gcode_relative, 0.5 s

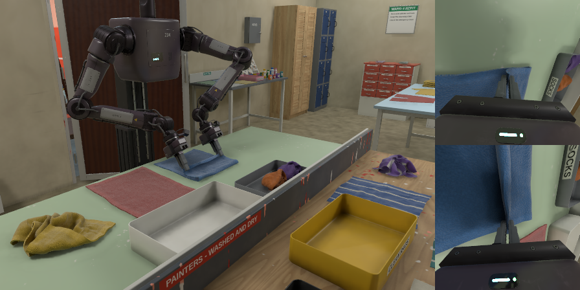R 381 -125 31, 57 0 -82, 82 0 57, 5. L 380 108 30, 57 0 -82, 82 -1 57, 5. Base. Camera 1298 -1048 562, -60 74 -31, 78 63 0

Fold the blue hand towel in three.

T1 G91 G1 X-0.6 Y0.5 Z-1.5 A0.0 B-0.3 C0.0 S5.1
T2 G91 G1 X-0.4 Y-0.2 Z-2.1 A0.0 B-0.3 C0.0 S5.2
